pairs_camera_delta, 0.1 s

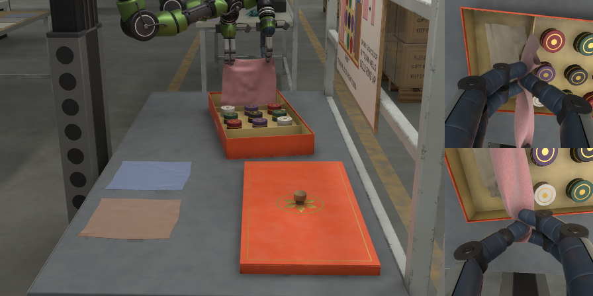R 23 -327 2231, 2 94 34, 12 34 -93, 0, tips 0 1 143, 12 8 147, -12 13 143. L 169 -341 2265, 2 94 35, 12 34 -93, 0, tips 0 9 145, 12 0 146, -12 -1 147. Base. Camera 1480, -2 -94 -34

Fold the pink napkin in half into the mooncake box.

R: position x=+0 y=+2 z=-1 rotation rx=+4.3 ry=-0.2 rz=+0.2 thumb thumb_x=+0 thumb_y=+19 thumb_z=-13 index index_x=+0 index_y=-23 index_z=-11 middle middle_x=+0 middle_y=-8 middle_z=-3 | L: position x=+1 y=+1 z=-1 rotation rx=+4.3 ry=-0.2 rz=+0.2 grip=+1 thumb thumb_x=+0 thumb_y=-25 thumb_z=-14 index index_x=+0 index_y=+19 index_z=-11 middle middle_x=+0 middle_y=+20 middle_z=-11 | base forward=+0 left=+0 turn_left=+0.0
